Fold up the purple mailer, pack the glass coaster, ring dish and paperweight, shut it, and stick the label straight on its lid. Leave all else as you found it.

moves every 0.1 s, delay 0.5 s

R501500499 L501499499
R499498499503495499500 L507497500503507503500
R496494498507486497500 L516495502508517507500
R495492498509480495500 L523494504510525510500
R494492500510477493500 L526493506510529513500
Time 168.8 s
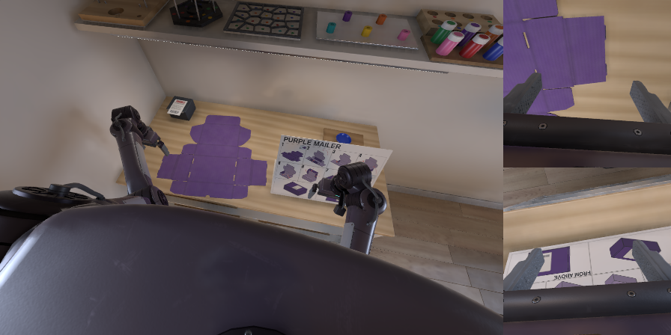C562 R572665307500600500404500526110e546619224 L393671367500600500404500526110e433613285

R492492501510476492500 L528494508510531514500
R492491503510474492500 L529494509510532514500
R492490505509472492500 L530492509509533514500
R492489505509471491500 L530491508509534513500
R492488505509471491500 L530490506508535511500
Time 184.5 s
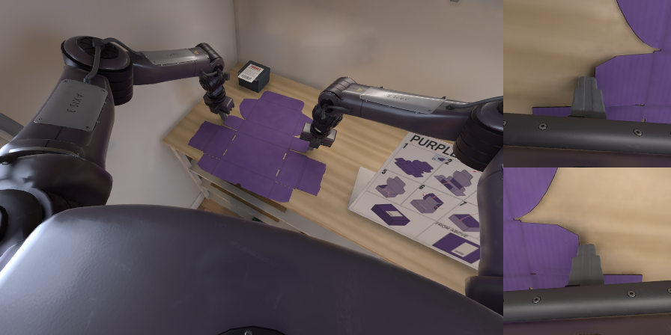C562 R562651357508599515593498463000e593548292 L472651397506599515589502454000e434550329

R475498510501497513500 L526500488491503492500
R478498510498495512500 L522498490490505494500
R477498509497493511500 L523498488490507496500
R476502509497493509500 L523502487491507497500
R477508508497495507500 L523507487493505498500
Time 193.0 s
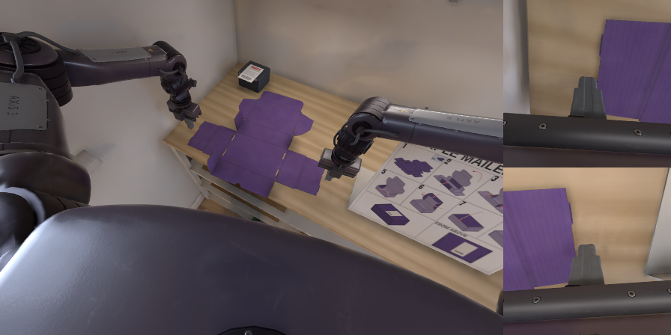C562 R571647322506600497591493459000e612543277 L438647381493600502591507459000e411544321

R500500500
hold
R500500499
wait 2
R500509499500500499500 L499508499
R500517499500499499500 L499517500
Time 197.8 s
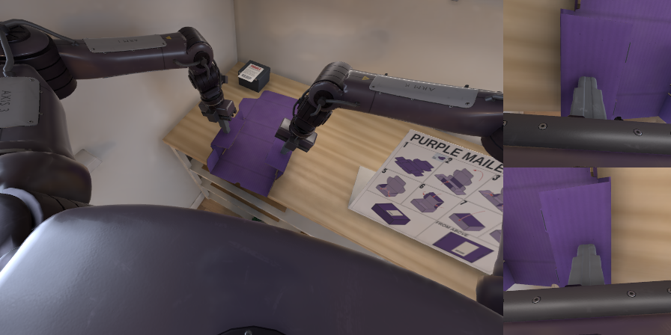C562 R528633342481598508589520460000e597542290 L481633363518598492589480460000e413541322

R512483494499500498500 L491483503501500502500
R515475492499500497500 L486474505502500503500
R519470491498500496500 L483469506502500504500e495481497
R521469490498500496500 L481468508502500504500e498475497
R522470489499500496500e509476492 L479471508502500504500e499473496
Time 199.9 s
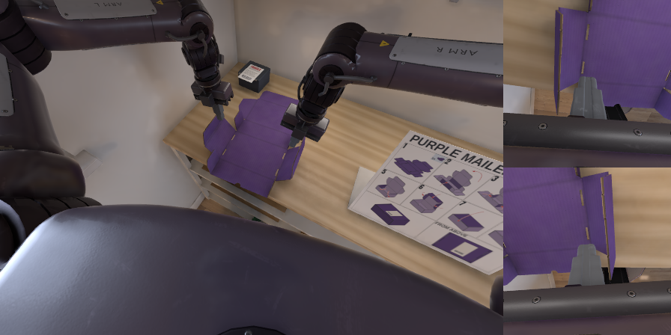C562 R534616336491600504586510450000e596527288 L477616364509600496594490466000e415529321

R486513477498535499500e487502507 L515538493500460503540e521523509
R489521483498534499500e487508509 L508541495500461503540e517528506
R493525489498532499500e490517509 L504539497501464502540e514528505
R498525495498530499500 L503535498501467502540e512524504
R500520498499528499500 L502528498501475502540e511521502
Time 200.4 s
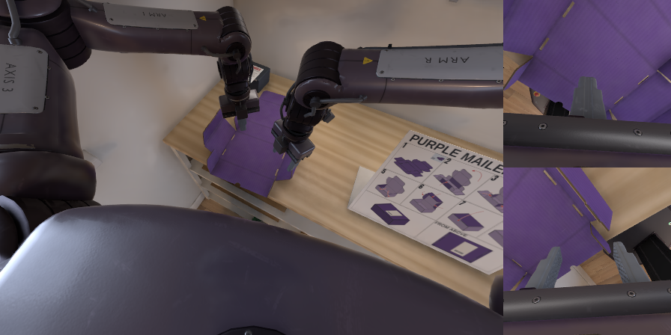C562 R525617322495600503546505411071e591525290 L496622356505600497596496528000e429530327

R501515499499525499500 L502520498501485501540
R501509499500517499500 L501511498500493500528
R500502499500507500500 L500503499
hold
R500499498500500500500
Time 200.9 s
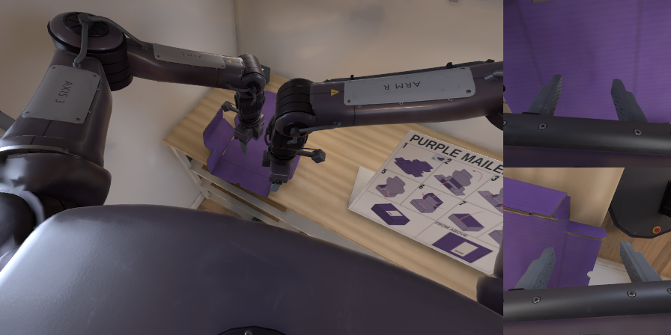C562 R520629314499600501484501401080e586531294 L501644354501600500553500585068e438543330

hold
R500500499
hold
hold
hold
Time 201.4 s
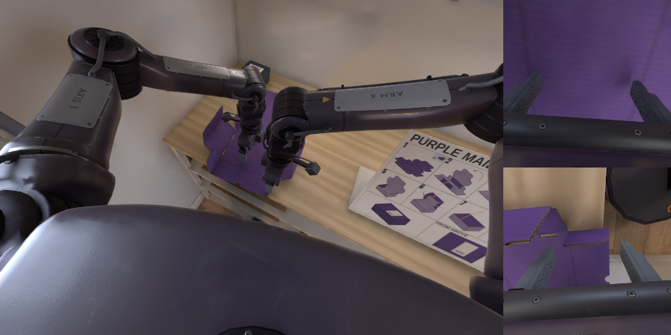C562 R520633314500600500459500409080e585535295 L501649354500600500541500591110e439547330

hold
R501513499 L499506499
R501527499 L499513499
R501532499 L500518499
R501529500e495515503 L500518499501500500500
R502514502 L500515499
R504499507
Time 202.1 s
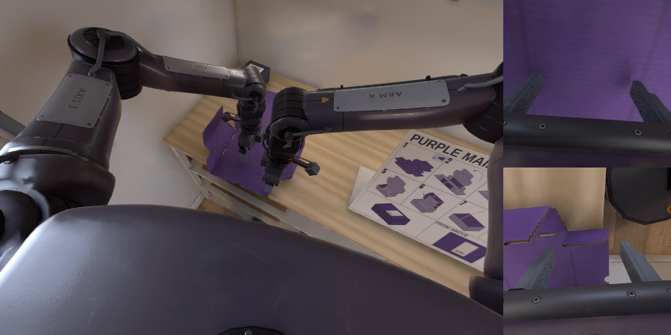C562 R520633315500600500459500409080e585535295 L501649354500600500541500591110e439547331

R505491510
R505489509
R506486511
R507484514
R509484518
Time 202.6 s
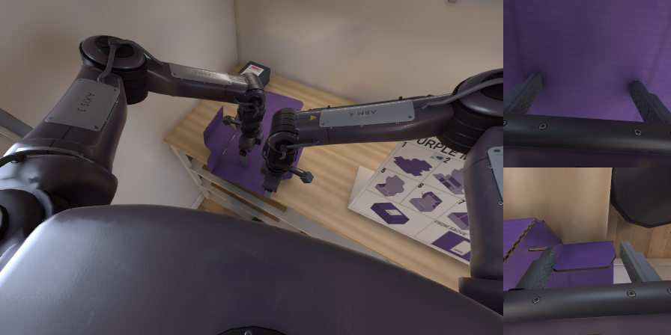C562 R521646316500600500459501409080e583543298 L501654356500600500541500591110e441550332

R510485521
R512487525
R512491528 L500515498
R512496531e493494502
R511501532
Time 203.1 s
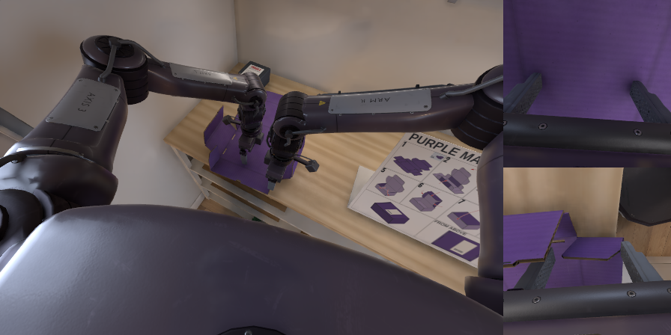C562 R523639321499600499459499409082e585539298 L501654356500600500541500591110e441550332

R511507530
R512509527
R511499522
R511488521
R514489529
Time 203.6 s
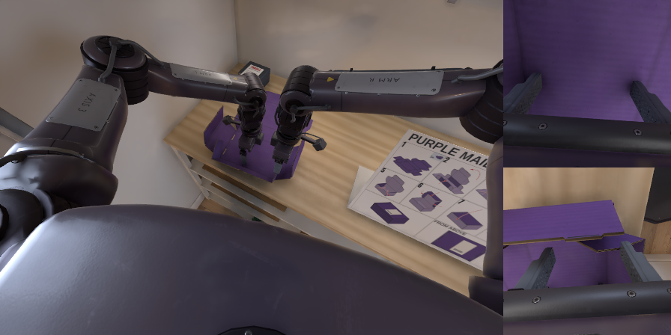C562 R528634335500600499459499409081e585535297 L501654356500600500541500591110e441550332

R518497539
R518501540
R516502534
R512502526
R508501518
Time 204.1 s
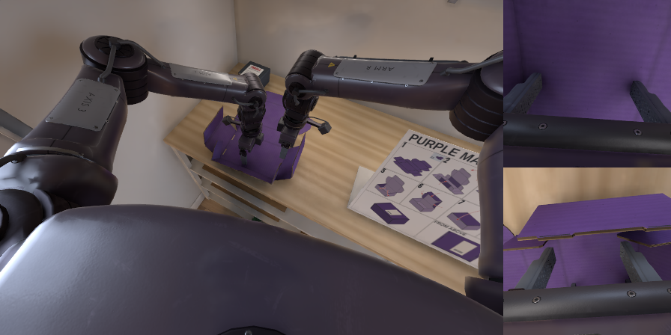C562 R534632348500600500459500409080e581535298 L501654356500600500541500591110e441550332

R505500509
R502500503
hold
hold
hold
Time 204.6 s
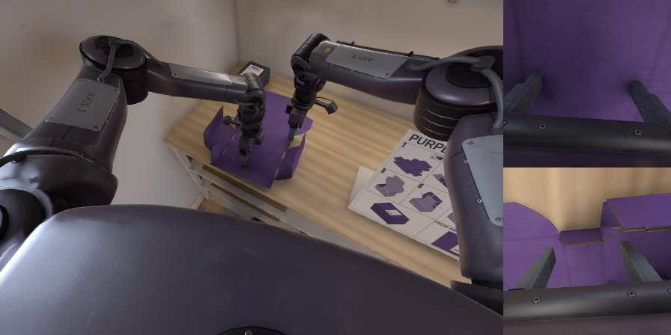C562 R542633366500600500459500409080e571539301 L501654355500600500541500591110e441550332

hold
hold
R502501501
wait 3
R500515500e494506501
R500529500
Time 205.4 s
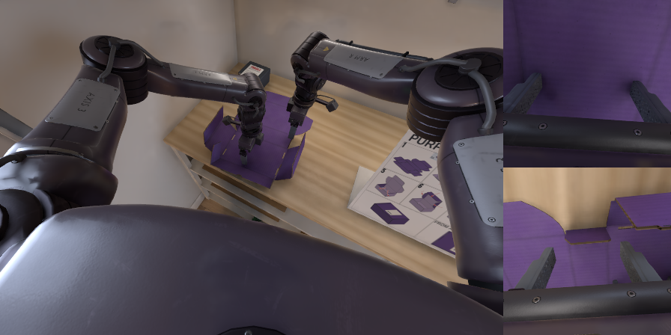C562 R543633367500600500459500409080e569539301 L501654356500600500541500591110e441550332

R499534500
R500531500
R499516497
R497498493
R497490492
R497489492
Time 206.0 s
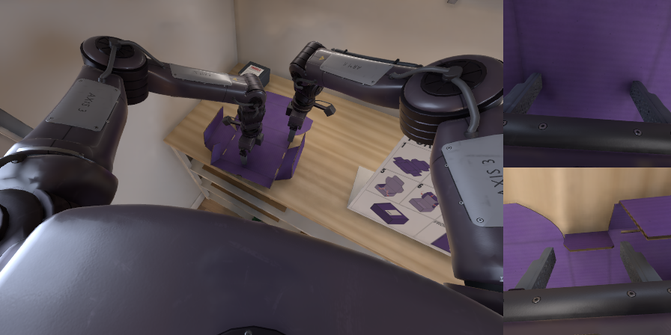C562 R543640368500600500459500409080e567543302 L501654356500600500541500591110e441550332

R496487489
R494486485
R492486482
R491487479498499501500
R491489475498496501500
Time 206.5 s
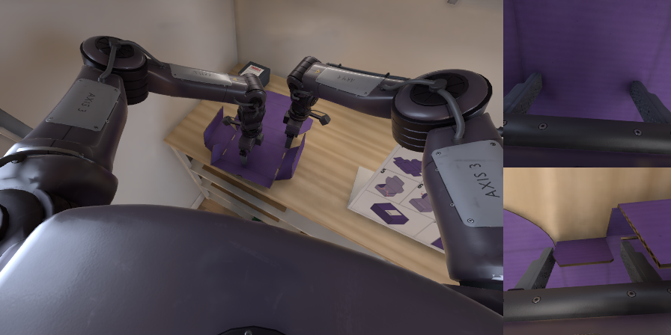C562 R542645366500600501459501409081e568546302 L501654355500600500541500591110e441550332

R490493472498492501500
R490499469497489501500
R490503468497487500500e509494496
R491509469498487500500e506495497
R492512473497488501500e506501498
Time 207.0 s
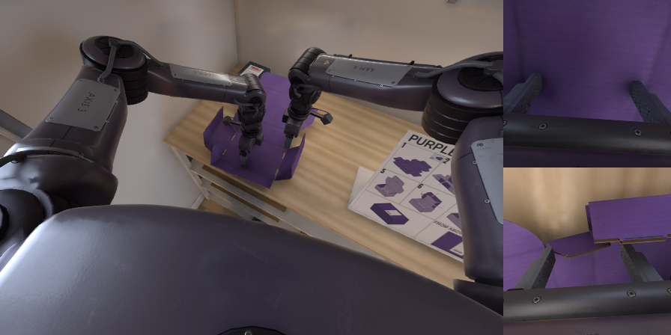C562 R539637359500600502459502409082e576539300 L501654355500600500541500591110e441550332

R496515481497493501500
R498515490
R500512496
R502510500
hold
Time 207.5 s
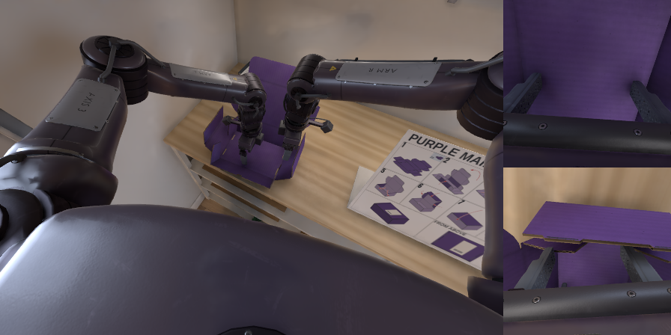C562 R534634345501600503478503403080e583534297 L501654356500600500541500591110e441550332

hold
L498504497500500500460
L497490496500500500460
L495472495500500500460
L495456496501500499500
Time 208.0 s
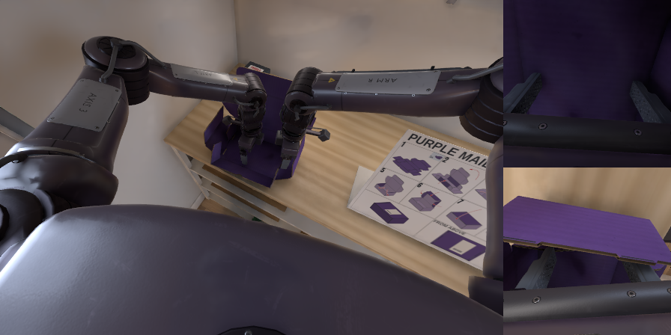C562 R532637340500600502484502401078e584535298 L501654357500600500541500591110e442551333

L493452494500500500466e486474497
L490455494e490468496
L480466493e481472493
L468478491500500500500e470476488
L459489489e466483485
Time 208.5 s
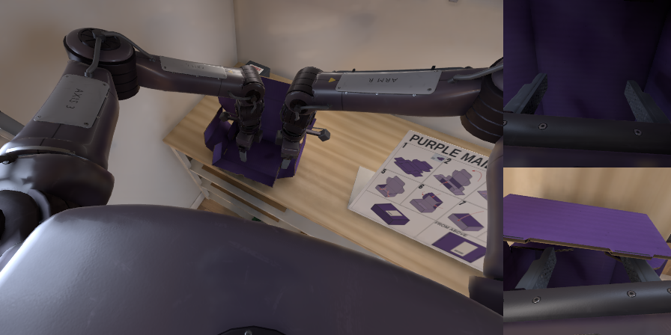C562 R532637339500600502484502401079e584535296 L499646354500600500541500591089e438547330

L456496488e463493483
L456501489
L460505490
L475516494
L491525500
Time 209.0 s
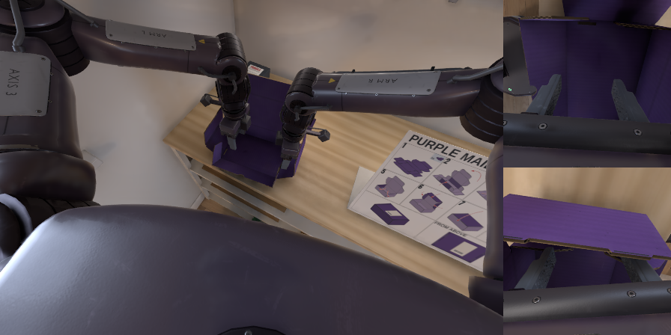C562 R532638339500600502484502401080e584535296 L487627350500600501541499591062e425532327

L503519509
L509506517
L513498522
L516497526
R501505496495500501500 L516503526
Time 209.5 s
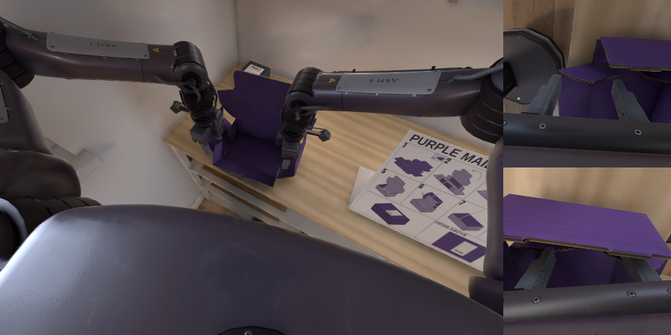C562 R533638339500600502484502401080e585535296 L469632346500600500541500591062e407532318

R501504496492500503500 L513507524
R500503497491502503500 L509510518
R499503497491505502500 L506510512
R498504497493510501500 L503508505
R496505497496515500500
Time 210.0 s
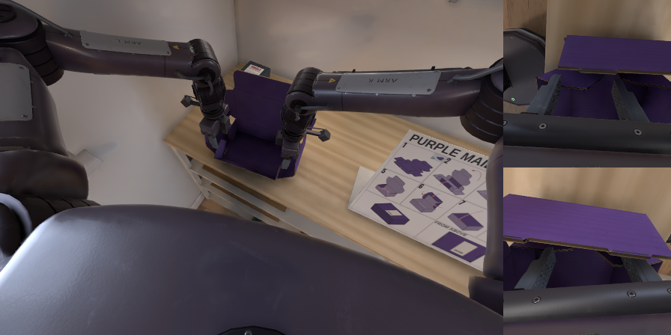C562 R532638339500600502484502401081e584535296 L474634357500600500541500591063e415534323

R496506497499515499500
R498508497502512497500
R500509496504508497500
R501510496505503498500 L500502497
L500494497
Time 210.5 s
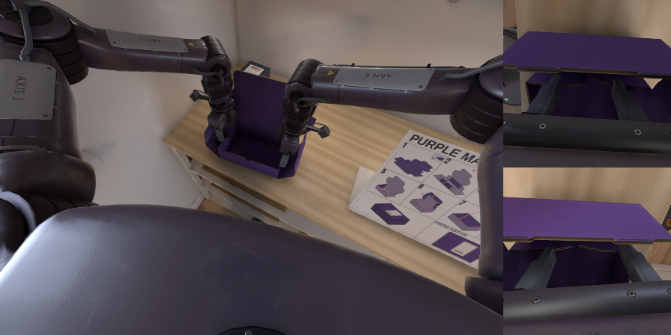C562 R531636340496600493473492404080e582536297 L478636365500600500541500591062e422536326

R500511496502501499500 L500482497
L501469498e498481496
L501462497500501500500e498477495
L499460498501509500500e494480493
L494463501503519499500e489482490
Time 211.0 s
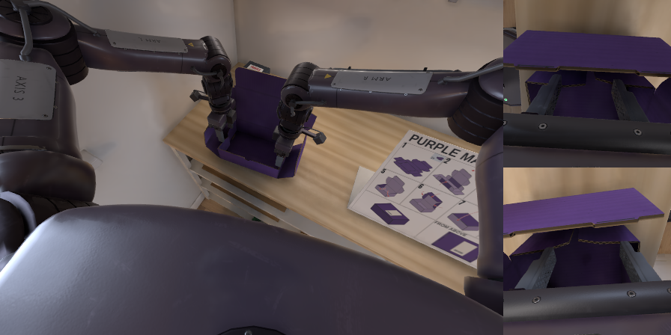C562 R530636340500600501459500409079e582537297 L478636364500600500541500591062e422536326

L482475507505528499500
L470487513506535500500
L465495515507540501500
L465498516508543501500
L465502516509544502500
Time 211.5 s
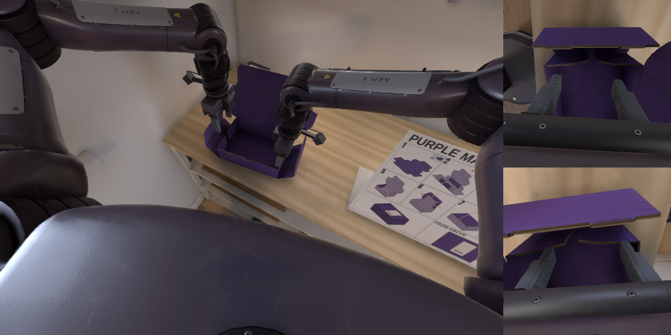C562 R530636340500600500459500409080e582537297 L477618364501600502550498587062e419527323

L467507515509543504500e476514485
L477520511509541505500e481521490
L487531506509537505500e487522494
L495533503508528504500e492519497
L498530501506520503500e496519500
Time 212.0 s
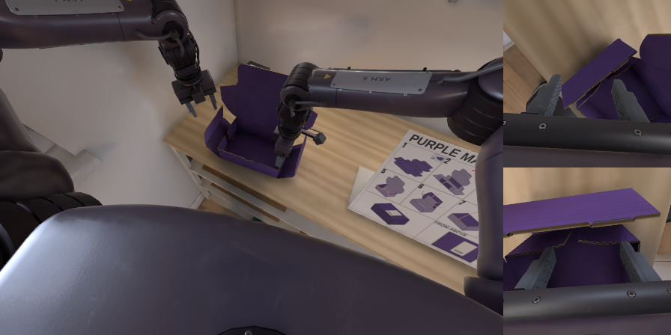C562 R530636340500600500459500409080e583537297 L460613371506599513595490531062e406524314

L499523500503511502500e498516501
L500515499
L501507499
hold
hold
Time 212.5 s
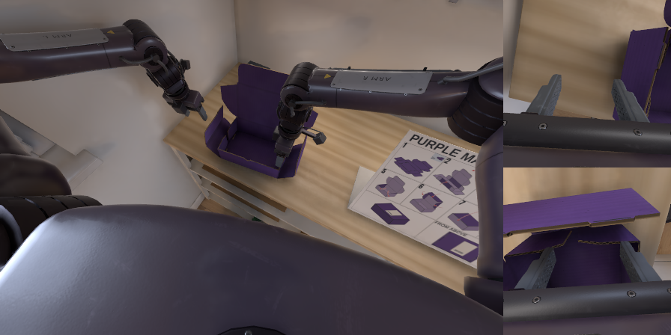C562 R530636340500600500459500409080e583537297 L451627376510597523594499465062e396534309

hold
L511500496500498500500
L522500492500497500500
L526497489500498500500
L525493489
L524493490
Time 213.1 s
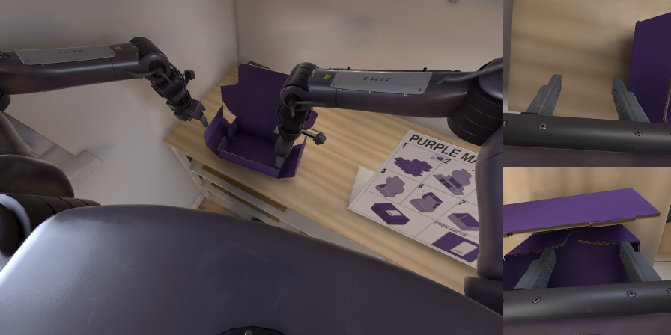C562 R530636340500600500459500409080e583537297 L451632376510597524591500459062e395538309

L523495490
L523495491
L522494491
L521494491
L519497492
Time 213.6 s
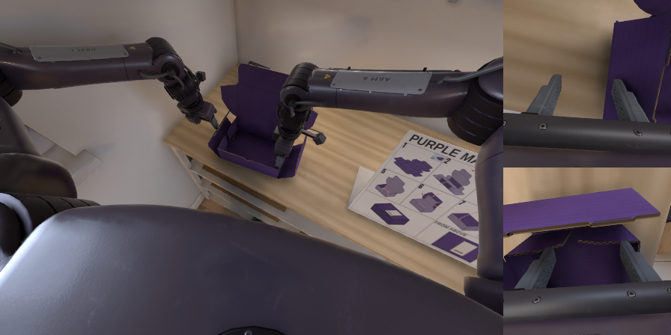C562 R530636340500600500459500409080e583537297 L462631371510596524592500462062e399538312

L519502493e513498509
L519507493e515499510
L516513496502500499500
L512518499504500498500
L509521504507500497500
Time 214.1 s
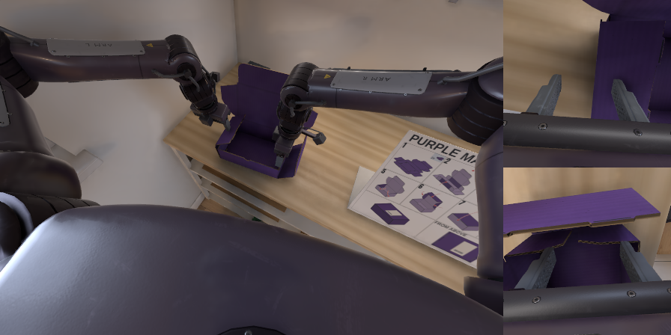C562 R530636340500600500459500409080e583537297 L473628367510596524592500462062e404536317

L507522508511500496500
L507522510514500494500
L507519511514500494460
L502512510510500496460
L497505508506499498460
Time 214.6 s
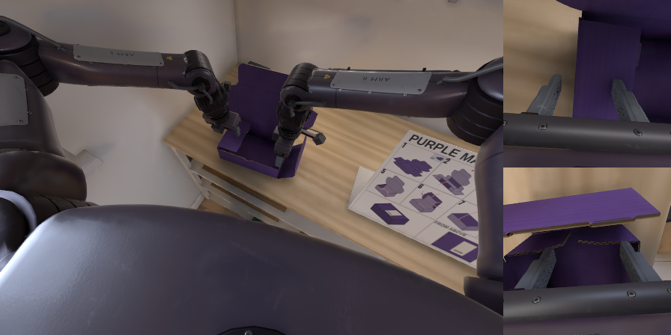C562 R530637340500600500459500409080e582537297 L482635365512595528592500462062e410538321

L496502507505499499500
R501512498502500499500 L495503506504500499460
L494502507504500499471
L495503508504500499500
L496502507
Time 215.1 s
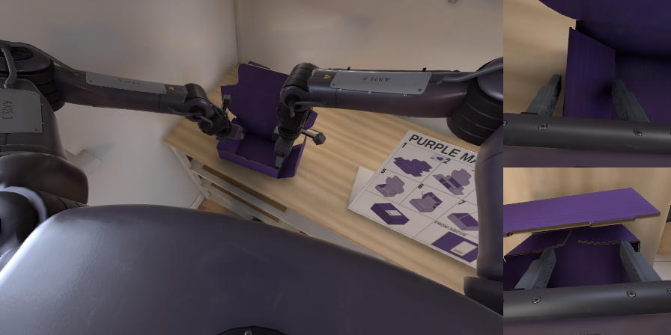C562 R530637340500600500459500409080e583537297 L484644370520586547592499462058e407545319

hold
hold
hold
hold
hold
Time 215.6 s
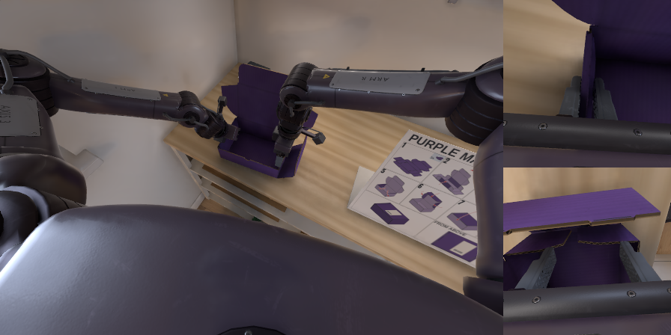C562 R530637340500600500459500409079e582538298 L482645373522582553592500462013e405547318

hold
hold
L500500502
hold
hold
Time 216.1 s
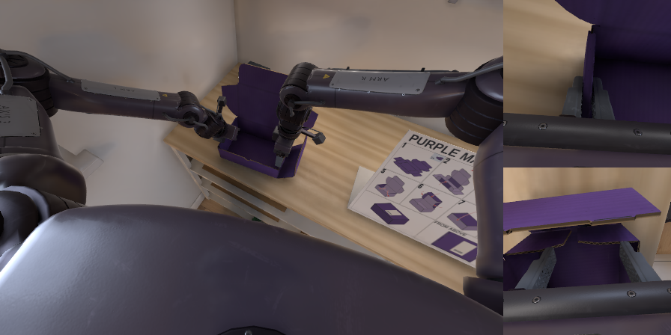C562 R530637340500600500459500409079e582538298 L482645373522582553592500461010e404547317

hold
hold
hold
hold
hold
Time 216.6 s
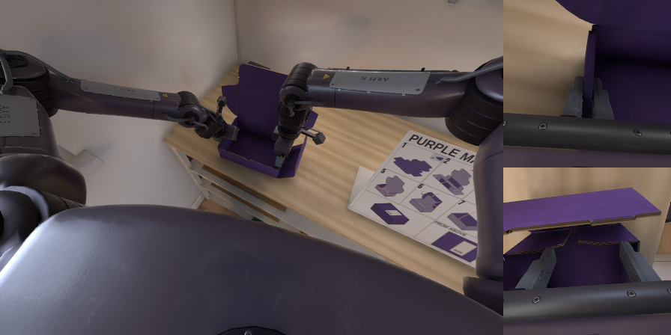C562 R530637340500600500459500409079e582538298 L482645373522582553592500461009e404547317

L501505503501500500500
L502511504
L501516502
L501519501499500501500e508505507
L500520500e509505506
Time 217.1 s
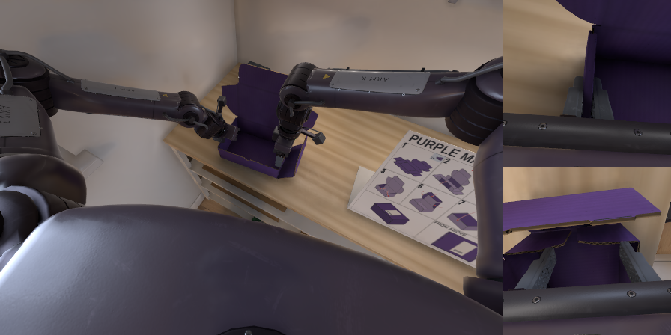C562 R530637340500600500459500409079e582538298 L482645373522582553592500461009e404547317

L500520500
hold
R502510499 L500517501
R502501499 L500512501
R501489500e502490498 L501508501
